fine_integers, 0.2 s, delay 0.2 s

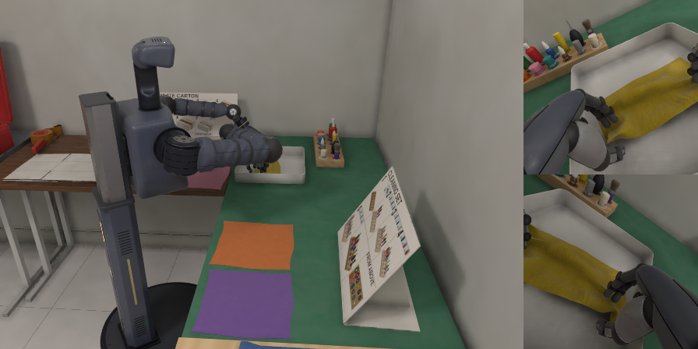R 497 101 37, 10 10 -99, 87 -50 3, 32, tips 15 23 124, 23 70 125, 6 71 125, -10 40 66, -21 39 60. L 582 252 37, -12 -25 -96, -87 50 -2, 32, tips 15 -23 124, 23 -70 125, 6 -70 125, -10 -41 66, -21 -39 60. Base. Camera -289 -1351 842, 44 78 -45, 87 -49 -1
49730,10070,3691,-26780,-15499,-2146,3243,1511,2308,12440,2334,7043,12541,623,7059,12525,-1006,4001,6629,-2104,3865,5975,58226,25234,3697,14491,-25109,2230,3191,1515,-2334,12418,2335,-7026,12486,647,-7024,12526,-962,-4077,6581,-2095,-3930,5964,0,0,0

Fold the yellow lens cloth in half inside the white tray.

49735,10138,2022,-26782,-15493,-2173,3233,1527,2317,12442,2331,7050,12539,626,7052,12528,-1015,4013,6564,-2071,3862,5973,58129,25206,2023,14500,-25115,2216,3238,1506,-2346,12394,2332,-7032,12484,646,-6968,12523,-962,-4072,6519,-2070,-3934,5978,-3,0,-1
